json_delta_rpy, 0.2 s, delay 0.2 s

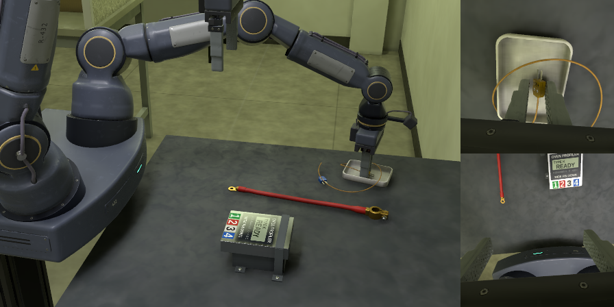R 375 46 385, 0 0 -100, 0 -100 0, 110. L 667 303 23, 0 -1 -100, -20 -98 0, 19. Base. Camera 606 -968 746, -19 86 -48, 98 21 0

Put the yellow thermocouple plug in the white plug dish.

{"left": {"position": {"x": 0.4, "y": -0.3, "z": 33.0}}}
